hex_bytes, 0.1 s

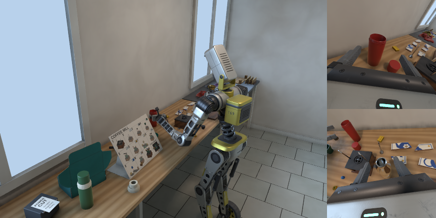R 339 813 2188, -80 58 17, 21 0 98, 66. L -46 866 1965, -19 20 96, 98 0 19, 110. Base. Camera 1010, 0 38 93, 100 -1 0

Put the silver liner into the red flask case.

8008008008008008006757627E885587F7F87EA000800800800
